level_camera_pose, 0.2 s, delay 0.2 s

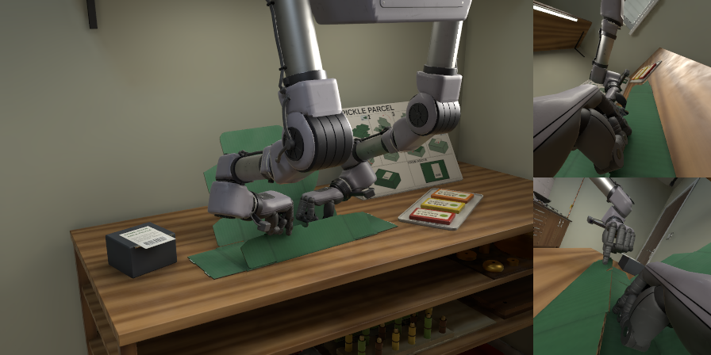R 94 514 1300, -37 86 -35, -81 -48 -33, 0, tips 21 44 80, 20 46 124, 5 44 74, -11 40 66, -27 37 60. L 34 469 1200, 23 87 44, -66 47 -59, 0, tips 21 -44 80, 21 -49 125, 5 -43 74, -11 -40 66, -27 -37 60. Base. Camera 525, -1 27 96, 100 3 0
R523628575463586465419452467000t500500500i500500500m500500500r500500500l500500500 L508617550523587544434547441000t500500500i500500500m500500500r500500500l500500500 B500500500

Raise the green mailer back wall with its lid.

R524631575464587466418453467000i500497499 L514613540523587544434547441000i500499500
